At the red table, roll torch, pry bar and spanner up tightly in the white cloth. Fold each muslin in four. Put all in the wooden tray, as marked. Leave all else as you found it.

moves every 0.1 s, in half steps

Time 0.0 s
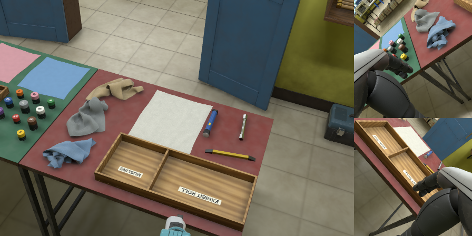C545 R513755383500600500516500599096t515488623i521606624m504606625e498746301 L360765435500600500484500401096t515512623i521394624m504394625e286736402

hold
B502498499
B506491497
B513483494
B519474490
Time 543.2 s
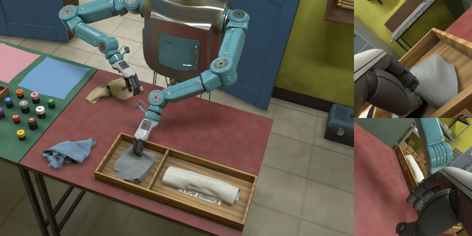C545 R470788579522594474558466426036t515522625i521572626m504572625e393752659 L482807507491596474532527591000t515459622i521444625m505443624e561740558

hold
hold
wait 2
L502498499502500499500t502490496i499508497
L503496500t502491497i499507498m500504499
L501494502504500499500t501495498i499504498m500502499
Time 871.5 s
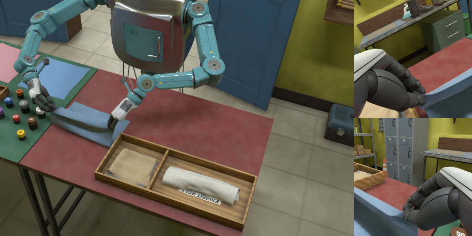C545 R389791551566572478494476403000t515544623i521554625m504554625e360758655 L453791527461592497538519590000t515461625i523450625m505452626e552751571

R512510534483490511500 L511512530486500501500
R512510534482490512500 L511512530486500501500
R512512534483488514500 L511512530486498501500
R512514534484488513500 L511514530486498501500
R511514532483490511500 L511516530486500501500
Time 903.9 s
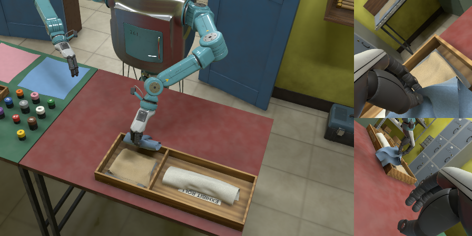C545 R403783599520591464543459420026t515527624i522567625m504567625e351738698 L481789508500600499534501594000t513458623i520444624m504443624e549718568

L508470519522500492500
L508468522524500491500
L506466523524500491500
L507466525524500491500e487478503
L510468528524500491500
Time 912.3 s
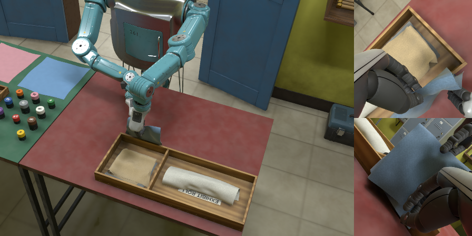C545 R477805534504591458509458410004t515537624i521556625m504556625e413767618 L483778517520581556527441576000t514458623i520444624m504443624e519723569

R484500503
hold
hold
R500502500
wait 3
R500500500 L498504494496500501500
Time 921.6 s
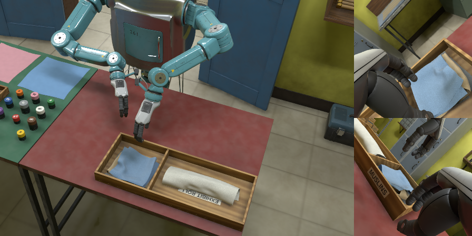C545 R462793551508591458516458411028t515526624i521568625m504569625e389764625 L486778510500600499534501594057t515489625i521417626m504417625e553711571

R457478542504490502500t500498500i500501500m500501500e441480529 L518494535509500498500t500502500i500498500m500498500
R452478546504488502500t500493500i500507500m500506500e438478535 L518496535509500498500t500507500i500493500m500493500
R451480547506490501500t500498500i500502500m500501500e436476539 L519494536507500497500t500502500i500498500m500497500
R449480549506490501500t500493500i500507500m500507500e439472542 L519496536507500497500t500507500i500493500m500493500
R449478549506490501500t501498500i500501500m500502500e441468548 L519496533506500498500t500503500i500497500m500497500
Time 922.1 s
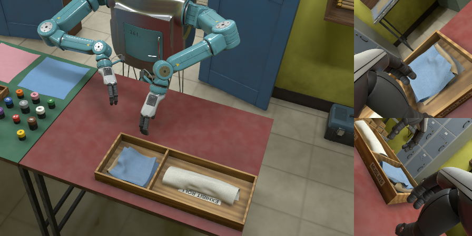C545 R449788564510592463525461411042t515519624i521575625m504575626e373758635 L491777519502600506534494594072t515496625i521410626m504410625e560708573

R449478549506490501500t501493500i500506500m500507500e443468551 L520496535506500498500t500508500i500493500m500493500
R452478549504490502500t500498500i500501500m500501500e446466554 L519494536507500497500t500503500i500497500m500497500
R452480546504490502500t500493500i500507500m500506500 L519496533507500497500t500508500i500493500m501492500
R454482545506490501500t500498500i500502500m500501500 L517496530509500498500t500503500i500497500m501496500
R459484538506492501500t500494500i500507500m500507500 L514498527t500506500i500494500m500494500
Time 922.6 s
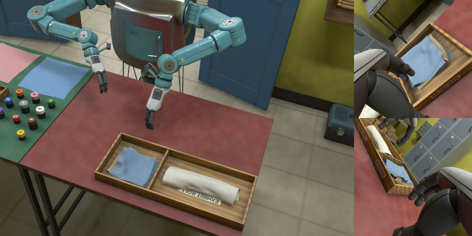C545 R437782576513594467533465413053t515513625i521581625m504580626e360749649 L496776528504599512533488594088t515505625i521402626m504402626e566706576

R468486531503494500500t500490500i500510500m500510500 L512498521504500499500i500497500
R483492517 L507500512
hold
L500500500
hold
hold
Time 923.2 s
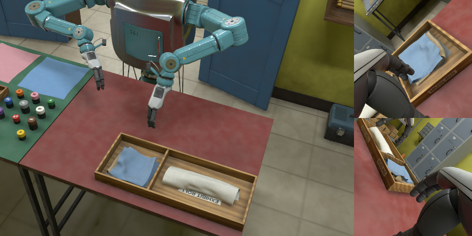C545 R433781579513594468535465413072t515503625i522590625m504590626e356746655 L497776531504599513533486593094t515508624i521399626m504399626e568706577

R500496500501498502500t500498500i500502500m500502500 L506496508i500499500
R501492502504498502500t500497500i500503500m500503500 L515492516t500501500i500498500m500498500
R501488504505500503500t500496500i500505500m500505500 L524486524
R502484506505500503500i500503500m500503500 L531482529t500502500i500498500m500498500
R502484506507500502500t500495500i500505500m500505500 L534480532
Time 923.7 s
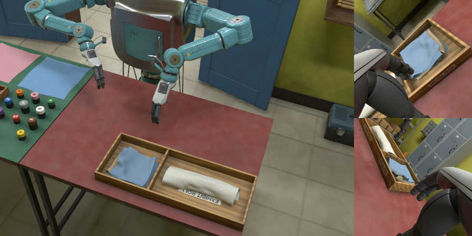C545 R433779580512595471536469412081t515499625i522595625m504595626e356744654 L502773535504599513533487593096t515509624i521397625m504397626e574706580

R504484505508500504500t500497500i500503500m500503500 L535482534t500502500i500499500m500498500
R504484505508500504500t500494500i499505500m500506500 L535482534i500499500
R504482505508500504500t500497500i499502500m500503500 L534480532502500499500t500502499i500498499m500498499
R502482506507500502500t500494499i500506500m500507500 L534480532m500499500
R502484506507500502500t500498500i500503500m500504500 L534482532i500497499m500498500
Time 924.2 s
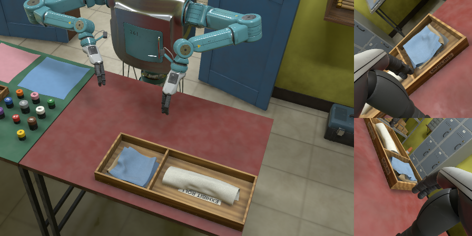C545 R434774582509597478537476410094t515492624i521601625m504601626e357739650 L511768544505599513533486593096t515512623i521398625m504395625e585708587

R504488505505498503500t500495499i500505499m500505500 L529486526
R501490502504500502500 L519488518
R500494500503500500500 L510494510
hold
R500500500
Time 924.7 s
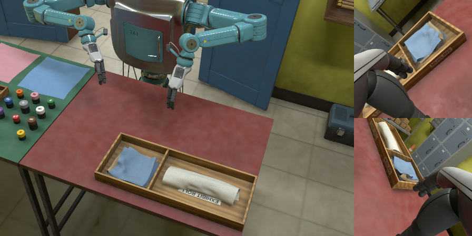C545 R434772583508598481538480410096t515487623i521606624m504606626e357737649 L515766548505599513533486593096t515512623i521394624m504393625e590709591

hold
hold
hold
hold
hold
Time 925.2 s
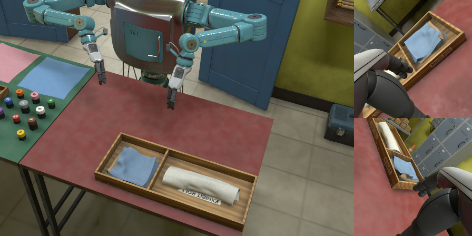C545 R435772583508598481538480410096t515487623i521606624m504606626e357737649 L515766548505599513533486593096t515512623i521394624m504393625e590709591

hold
hold
hold
hold
hold
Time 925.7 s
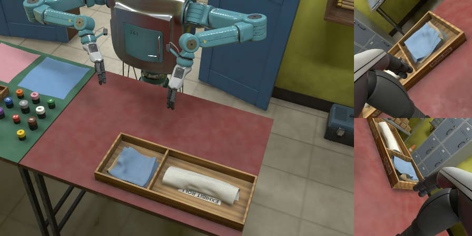C545 R434772583508598481538480410096t515487623i521606624m504606626e357737649 L515766548505599513533486593096t515512623i521394624m504393625e590709591

done
